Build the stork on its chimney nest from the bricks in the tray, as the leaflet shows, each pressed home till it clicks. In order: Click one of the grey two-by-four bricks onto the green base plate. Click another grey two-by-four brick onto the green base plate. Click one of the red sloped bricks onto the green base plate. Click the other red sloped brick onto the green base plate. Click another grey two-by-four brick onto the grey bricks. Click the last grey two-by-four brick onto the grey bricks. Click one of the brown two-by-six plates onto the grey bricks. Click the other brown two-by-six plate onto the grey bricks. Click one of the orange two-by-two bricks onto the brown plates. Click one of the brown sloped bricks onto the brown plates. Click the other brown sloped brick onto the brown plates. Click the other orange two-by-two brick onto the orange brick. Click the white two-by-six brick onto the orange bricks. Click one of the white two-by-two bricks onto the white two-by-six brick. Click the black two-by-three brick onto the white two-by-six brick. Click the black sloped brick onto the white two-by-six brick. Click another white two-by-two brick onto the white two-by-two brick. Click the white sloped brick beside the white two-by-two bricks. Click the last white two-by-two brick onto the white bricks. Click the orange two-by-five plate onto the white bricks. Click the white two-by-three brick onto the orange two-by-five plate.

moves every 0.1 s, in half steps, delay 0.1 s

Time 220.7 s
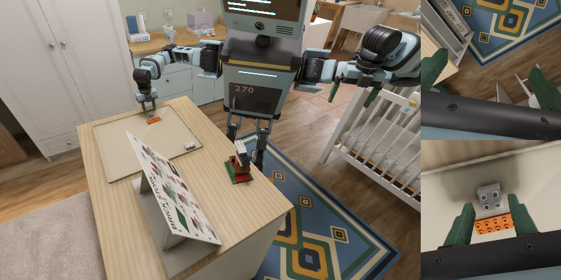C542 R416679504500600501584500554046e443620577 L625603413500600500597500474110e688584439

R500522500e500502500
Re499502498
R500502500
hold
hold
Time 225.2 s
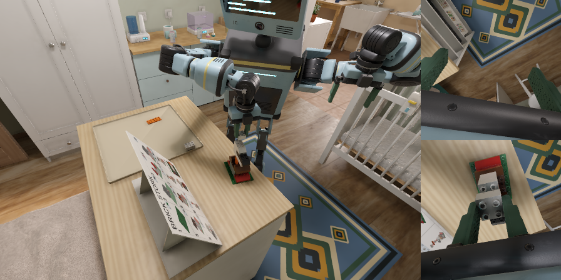C542 R533641410499600499597501526031e465579448 L625603413500600500597500474110e688584439

R500502500
hold
hold
R498512501
R498522501
R498524501
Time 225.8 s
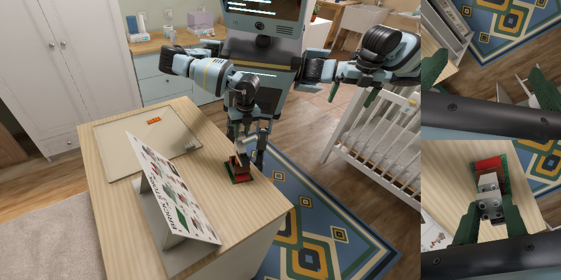C542 R533642410499600499597501526031e465579447 L625603413500600500597500474110e688584439

R500520500
R500516500
R500512500
R500510500
R499508498
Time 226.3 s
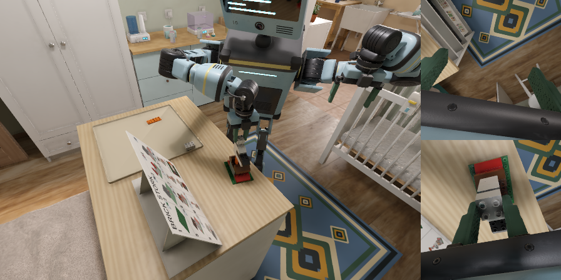C542 R533647410500600499597501526031e465582447 L625603413500600500597500474110e688584439

R499510498
R500514496
R500516496
R502518493
hold
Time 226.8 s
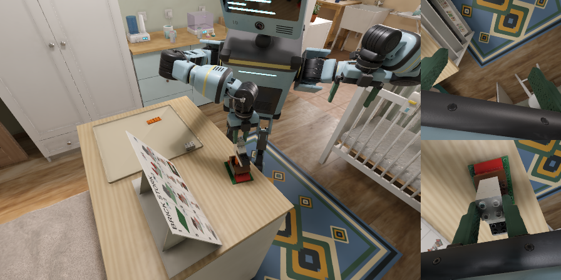C542 R533649410499600499597501526031e465583446 L625603413500600500597500474110e688584439

hold
R499510498500500500500
R500506500
R500504500
hold
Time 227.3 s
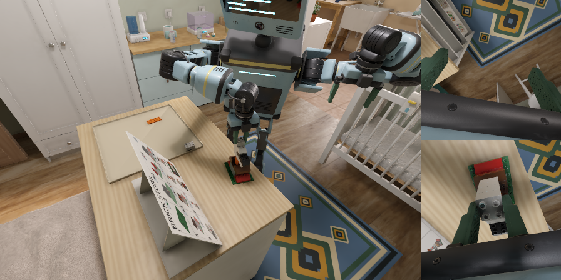C542 R533649410499600499597501526031e465583446 L625603413500600500597500474110e688584439

hold
R500500500
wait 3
R500500500500500500540
R500500500500500500540
R500500500500500500540
R500500500500500500540
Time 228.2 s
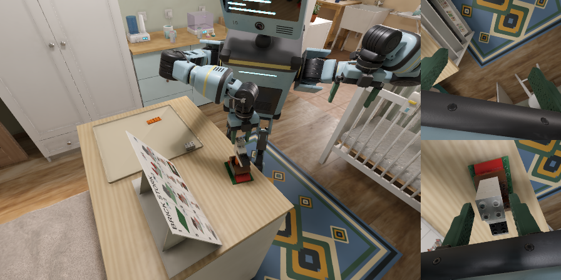C542 R533649410499600499597501526056e465583446 L625603413500600500597500474110e688584439

R500500500500500500531
hold
hold
hold
R500490500
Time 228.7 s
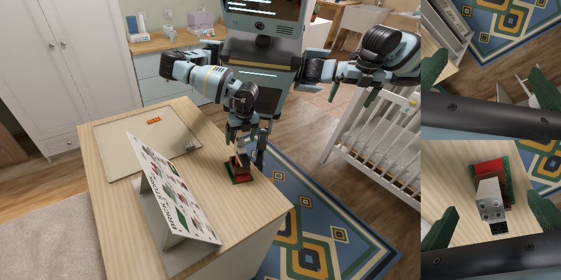C542 R533649410499600499597501526094e465583446 L625603413500600500597500474110e688584439

R500464500
R488448507500498500500
R459452526500496500500
R431470545502494499500
R415490553500492500500e420492560
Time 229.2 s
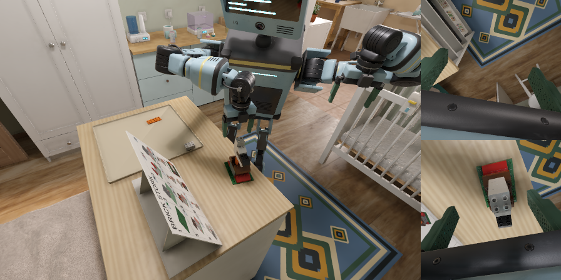C542 R527639413499600499596501528094e461580450 L626603412500600500597500474110e688584439

R408508558500492500500
R407512558500494500500
R408512558502494499500
R409514560503492501500e430518582
R409514560501492502500e436516590
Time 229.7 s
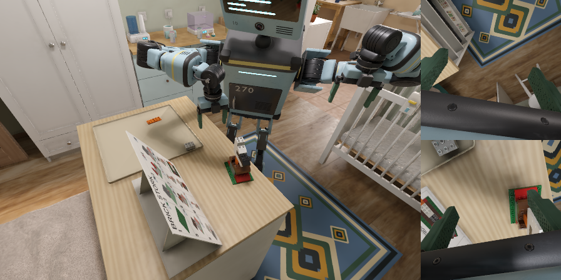C542 R502641428500600500594500534094e438582468 L625603413500600500597500474110e688584439

R412516561500494500500
R412520563502494499500
R412520563501492502500
R415524564501492502500
R416528568503494501500
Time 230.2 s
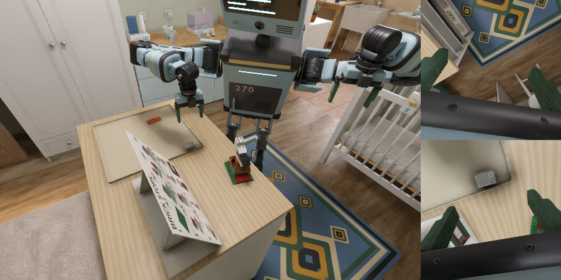C542 R478645445500600499591500541094e422590495 L625603413500600500597500474110e689584440

R419530569503494501500
R421532568500492500500
R422534570500492500500
R422536572501494502500
R426536570501494502500e527542612
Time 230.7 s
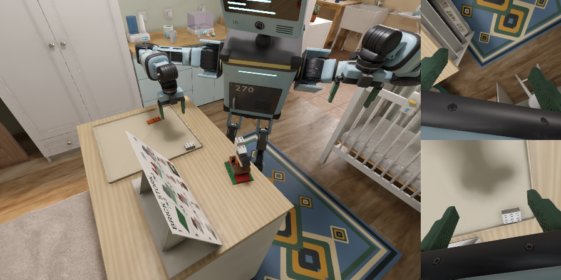C542 R456654463500600500588500547094e418602528 L625603413500600500597500474110e689584440

R427538572501494502500e534544607
R429540572500494500500e542544600
R427540572500492500500
R427540572501492502500
R429540572501494502500
